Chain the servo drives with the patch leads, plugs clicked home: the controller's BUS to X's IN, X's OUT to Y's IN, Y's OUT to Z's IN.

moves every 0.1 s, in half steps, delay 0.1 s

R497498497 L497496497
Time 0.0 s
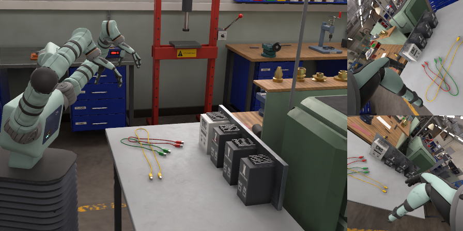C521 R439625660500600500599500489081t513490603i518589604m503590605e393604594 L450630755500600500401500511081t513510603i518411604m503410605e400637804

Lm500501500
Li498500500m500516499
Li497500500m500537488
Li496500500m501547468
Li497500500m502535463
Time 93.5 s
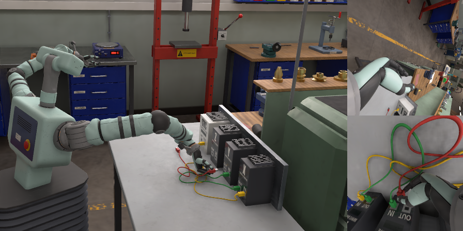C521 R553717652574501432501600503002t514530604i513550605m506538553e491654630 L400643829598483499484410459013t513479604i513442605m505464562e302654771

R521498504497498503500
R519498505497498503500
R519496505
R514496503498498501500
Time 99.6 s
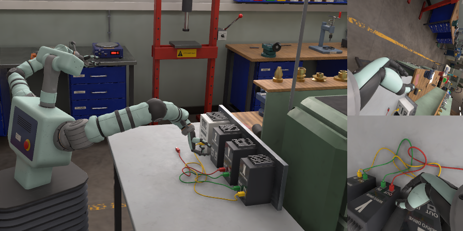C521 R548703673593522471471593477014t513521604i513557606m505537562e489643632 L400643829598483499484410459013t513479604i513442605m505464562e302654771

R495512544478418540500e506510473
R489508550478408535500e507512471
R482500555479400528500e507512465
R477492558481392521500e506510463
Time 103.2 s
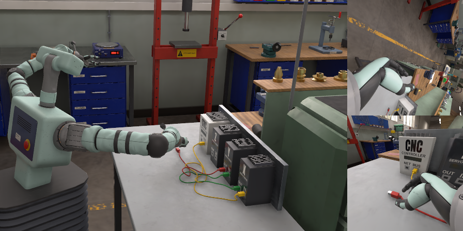C521 R515717709474573563592500538014t513520604i513557606m505537562e491666601 L400643829598483499484410459013t513479604i513442605m505464562e302654771

hold
hold
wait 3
R506510524497502499500
R511524547495504498500
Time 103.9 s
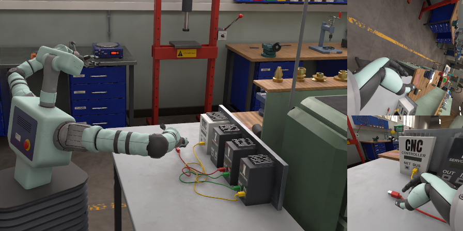C521 R516719712475574562593500537014t513520604i513557606m505537562e492667604 L400643829598483499484410459013t513479604i513442605m505464562e302654771

R508530540
R500532522
R497522508
R496510502
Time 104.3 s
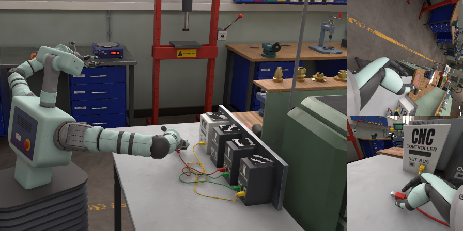C521 R516725717476575562593500537014t513520604i513557606m505537562e493672610 L400643829598483499484410459013t513479604i513442605m505464562e302654771

hold
hold
R499498498
Rt500505500i500494500
hold
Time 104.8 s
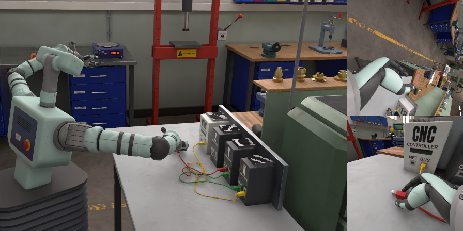C521 R516726717476575562593500537013t513521604i513556606m505537562e493673611 L400643829598483499484410459013t513479604i513442605m505464562e302654771

Rt500505500i500494500
Rt500504500i501493500
Rt500504500i501494500m500500501
Rt499502500
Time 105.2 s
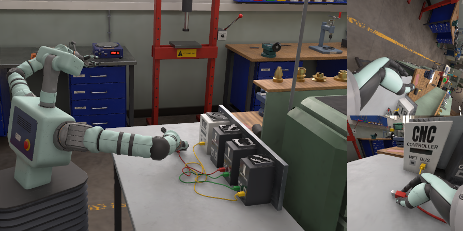C521 R516726717476575562593500537005t513526605i514550606m505537562e493673611 L400643829598483499484410459013t513479604i513442605m505464562e302654771

Rt500508497i501490496m500500499
Rt501517494i503482492m500500497
Rt502518493
Rt501511497i500490496m500500497
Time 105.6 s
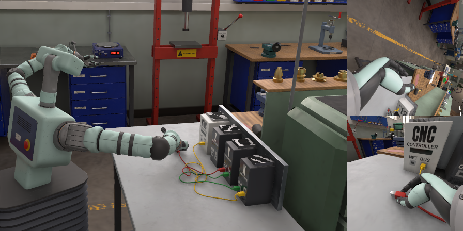C521 R516726717476575562593500537003t513527604i519547606m505537560e493673611 L400643829598483499484410459013t513479604i513442605m505464562e302654771

Rm501500497
Rt503510497
Rm500500497
hold
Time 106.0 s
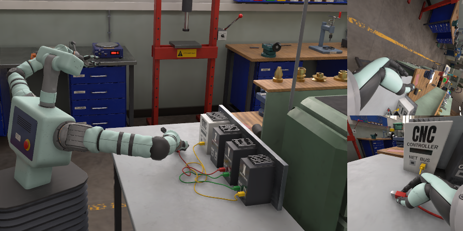C521 R516726717476575562593500537004t514527604i513548606m506537557e493673611 L400643829598483499484410459013t513479604i513442605m505464562e302654771

hold
R498484496m500500498
R500470496501502502500
R502464490503510512500
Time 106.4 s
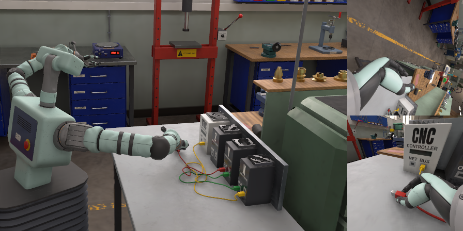C521 R516723717476574562593500536004t514527604i513548606m505537554e493671610 L400643829598483499484410459013t513479604i513442605m505464562e302654771

R503462486508520525500m500501498
R504460479514528533500
R510460472516532539500
R512462467518534542500
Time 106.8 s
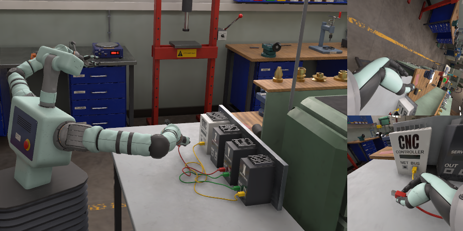C521 R518714713473562574596521518004t514527604i513548606m505538553e492669605 L400643829598483499484410459013t513479604i513442605m505464562e302654771

R516466461517538545500e493486468
R518472455518538547500e492486466
R522476454519538544500
R525482452519536544500
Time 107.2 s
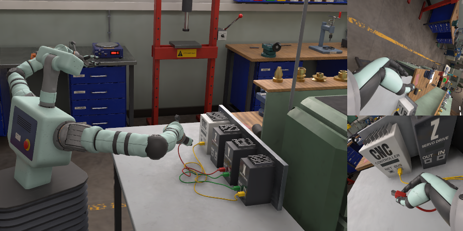C521 R523707703481539590583556494004t514527604i513548606m505538553e490666596 L400643829598483499484410459013t513479604i513442605m505464562e302654771

R527486452519536544500
R529490451517538545500
R530492453517538545500t500513496i502487495
R532498454519536544500t500512496i502488495
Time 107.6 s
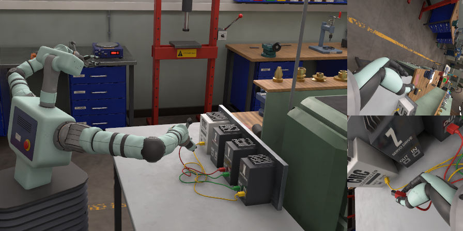C521 R530705693498521598555582483004t514527604i513548606m505538553e487665589 L400643829598483499484410459013t513479604i513442605m505464562e302654771

R535504455519536544500t500514495i502486494
R535508459517538545500t501516494i503484493
R534512462516538543500t502519493i504482492
R533518466518536542500t502521492i504480491
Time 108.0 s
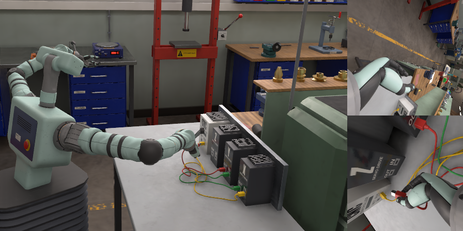C521 R539707684521510597519597486003t513527604i513548605m505538553e485665585 L400643829598483499484410459013t513479604i513442605m505464562e302654771

R531520471518536542500t502523491i504477489
R526520480514532538500
R522518484511526532500
R515514489510522524500
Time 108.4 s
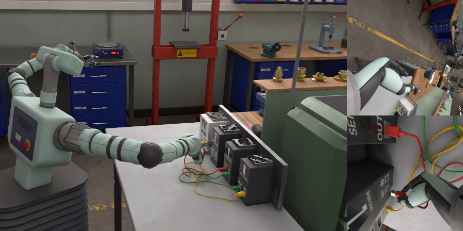C521 R545712680539508592492599495003t513528604i515548605m505538553e486668585 L400643829598483499484410459013t513479604i513442605m505464562e302654771

R510514493508518518500
R511518495505510511500t503519492i502480491
R514520496t504512496i501487495
R510516498t503509497i500490496
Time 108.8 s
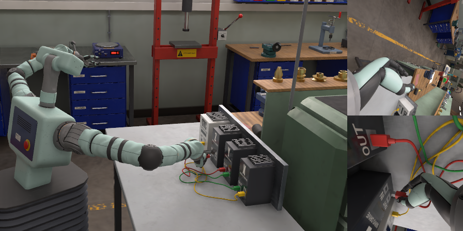C521 R548716680545509589482598500003t513527604i515548606m505538553e486672586 L400643829598483499484410459013t513479604i513442605m505464562e302654771

R504508498
R501502497t502510497
hold
hold
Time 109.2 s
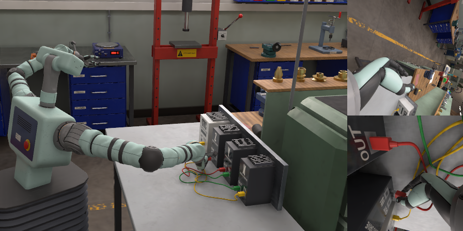C521 R549718680545509589482598500004t514527604i513548605m505538553e486673587 L400643829598483499484410459013t513479604i513442605m505464562e302654771

hold
hold
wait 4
R502496499501496493500
R504496500501494487500
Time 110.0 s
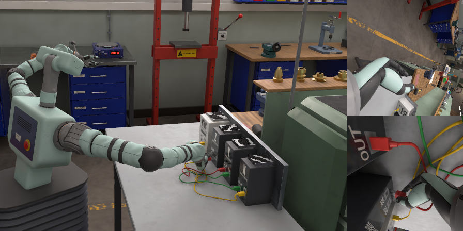C521 R549718680544507590486599499004t514527604i513548605m505538553e486673587 L400643829598483499484410459013t513479604i513442605m505464562e302654771

R506496499500494485500
R507496501502494484500
R507496501502496490500
R509496501
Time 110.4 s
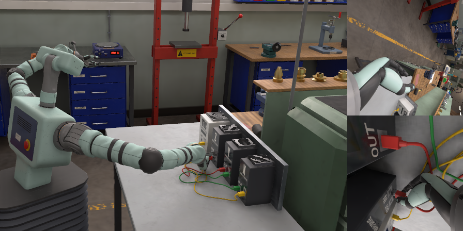C521 R551717680541502591495600500004t514527604i513548605m505538553e486675587 L400643829598483499484410459013t513479604i513442605m505464562e302654771

R509496501t500511497
R507498501
hold
R502496499i502488496
